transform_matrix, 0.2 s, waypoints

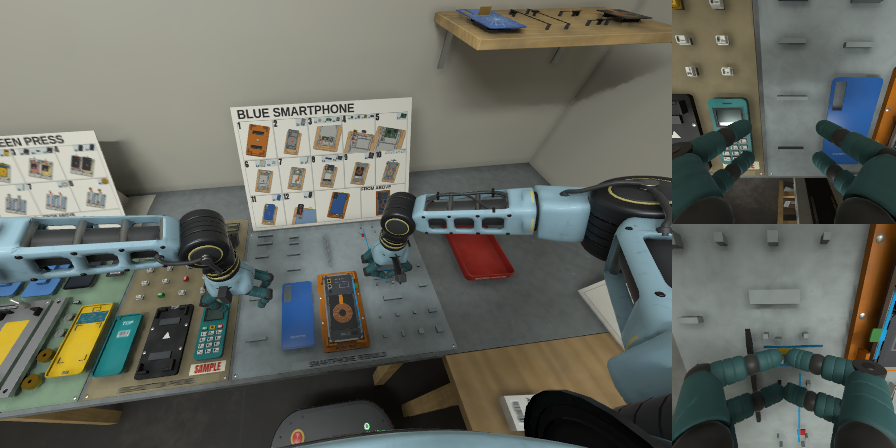R 439 -177 16, 0 0 -100, 1 100 0, 2, tips 19 -9 109, 19 9 109, -19 6 108, -19 -7 108. L 380 156 75, 0 0 -100, -1 -100 0, 60, tips 19 38 120, 19 -38 120, -19 -38 120, -19 38 120. Base. Head -8 50. Camera 130 -11 600, 64 -8 -77, -13 -99 0
right matrix: -1.000 0.007 0.001 0.439 0.007 1.000 0.002 -0.177 -0.001 0.002 -1.000 0.016; gripper: 0.002; thumb: 0.019 -0.009 0.109; index: 0.019 0.009 0.109; middle: -0.019 0.006 0.108; ring: -0.019 -0.007 0.108
left matrix: 1.000 -0.015 0.000 0.380 -0.015 -1.000 0.000 0.156 0.000 0.000 -1.000 0.075; gripper: 0.060; thumb: 0.019 0.038 0.120; index: 0.019 -0.038 0.120; middle: -0.019 -0.038 0.120; ring: -0.019 0.038 0.120
base: 0.000 0.000 0.000
head: -0.131 0.872

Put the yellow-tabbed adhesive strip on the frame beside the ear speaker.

right matrix: -1.000 0.008 0.000 0.451 0.008 1.000 0.002 -0.127 0.000 0.002 -1.000 0.031; gripper: 0.000; thumb: 0.018 -0.006 0.108; index: 0.019 0.005 0.107; middle: -0.019 0.005 0.107; ring: -0.019 -0.005 0.107
left matrix: 1.000 -0.015 0.000 0.380 -0.015 -1.000 0.001 0.156 0.000 -0.001 -1.000 0.075; ring: -0.019 0.039 0.120
